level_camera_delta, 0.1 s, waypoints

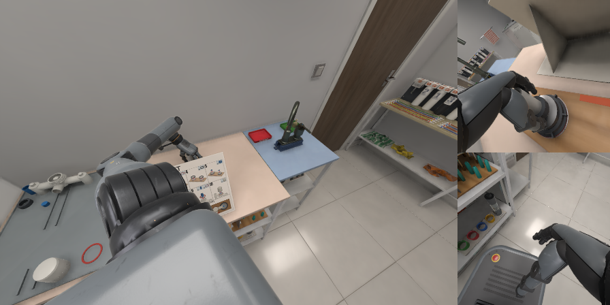R 152 985 -52, -52 85 8, 78 43 46, 96, tips 17 -13 122, 29 106 123, 6 107 125, -18 107 121. L -212 657 569, 1 100 0, -97 1 24, 56, tips 17 -10 124, 27 -83 125, 6 -82 125, -13 -40 66. Base. Head 54 46. Camera 1563, 0 72 70, 100 0 0

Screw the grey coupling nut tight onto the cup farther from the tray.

R500500500500500500500t500500500i500500500m500500500r500500500 L500500500500501500493t500495500i500505500m500505500r500500500 B500500500 E499500
